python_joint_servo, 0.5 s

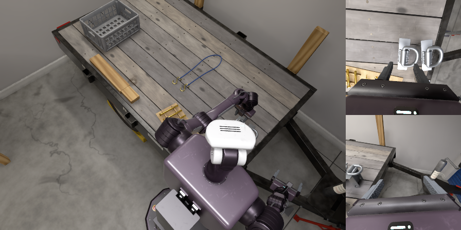R joints -30 42 -15 119 19 -22 19, 481 -270 1028, 91 3 -40, 12 -97 21, 110. L joints 44 0 -5 44 -49 -86 52, 625 146 962, 0 0 -100, -1 -100 0, 56. Torso joints 911. Base. Camera -204 -35 2246, 36 33 -88, 73 -69 4
right.servo_j([-0.519, 0.733, -0.259, 2.075, 0.331, -0.381, 0.335])
right.gripper.move(0.110)
left.servo_j([0.765, -0.003, -0.083, 0.767, -0.863, -1.501, 0.913])
left.gripper.move(0.056)
torso.move(0.911)
base.move(0.000, 0.000, 0.000)

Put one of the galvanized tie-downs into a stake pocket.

left.servo_j([0.778, 0.011, -0.146, 0.697, -0.807, -1.421, 0.877])
